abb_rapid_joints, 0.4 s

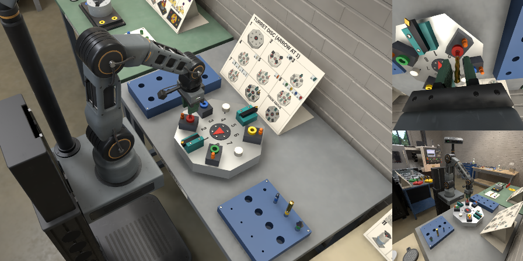R joints -7 -1 131 0 49 8, 370 38 183, 0 0 -100, 0 100 0, 26. Torso joints 527. Base. Camera -91 -718 1153, 34 52 -78, 85 -52 2
MoveAbsJ [-7.0,-0.5,131.4,-0.3,49.1,7.5], vmax, fine, tool0;
g_MoveTo 26.2;
Set_torso [526.7];
Set_base [0.0,0.0,0.0];

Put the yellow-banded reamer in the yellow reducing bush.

MoveAbsJ [-3.8,-6.1,126.0,-0.3,60.0,4.1], vmax, fine, tool0;
g_MoveTo 30.2;
